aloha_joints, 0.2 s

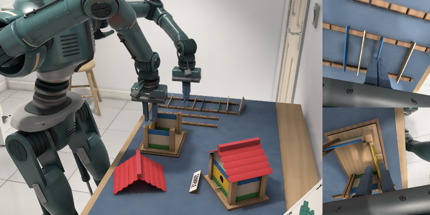R joints 119 -7 -134 106 -62 36 -12, 345 43 940, -1 9 -100, -99 -16 0, 16. L joints 71 77 -94 116 -105 71 -39, 361 357 891, 1 0 -100, -99 -17 -1, 1. Torso joints 456. Base. Camera 813 -945 1513, -36 82 -44, 92 39 -1
[1.234, 1.347, -1.645, 2.017, -1.829, 1.237, -0.682, 0.01, 2.082, -0.123, -2.342, 1.845, -1.079, 0.624, -0.218, 0.15, 0.456, 0.000, 0.000, 0.000]

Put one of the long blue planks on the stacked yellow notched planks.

[1.309, 1.381, -1.594, 2.075, -1.759, 1.346, -0.683, 0.00, 2.149, -0.035, -2.266, 1.894, -1.042, 0.715, -0.251, 0.15, 0.456, 0.000, 0.000, 0.000]
